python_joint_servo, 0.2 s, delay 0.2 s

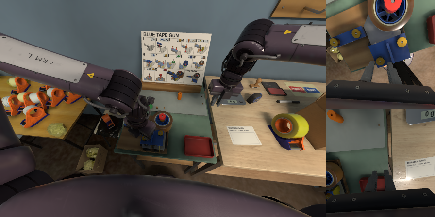R joints 129 39 -125 104 -75 26 -31, 484 -207 1043, 0 0 -100, 0 -100 0, 16. L joints 124 35 -115 138 -67 15 -15, 314 111 989, 0 0 -100, -43 -91 0, 32. Torso joints 735. Base. Head 6 53. Camera 129 7 1438, 60 6 -80, 10 -100 0
right.servo_j([2.244, 0.683, -2.173, 1.816, -1.305, 0.455, -0.533])
right.gripper.move(0.016)
left.servo_j([2.170, 0.602, -2.002, 2.404, -1.169, 0.269, -0.259])
left.gripper.move(0.032)
torso.move(0.735)
base.move(0.000, 0.000, 0.000)
head.move(0.099, 0.918)

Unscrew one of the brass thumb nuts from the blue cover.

left.servo_j([2.112, 0.584, -2.051, 2.391, -1.138, 0.182, -0.270])
head.move(0.101, 0.918)
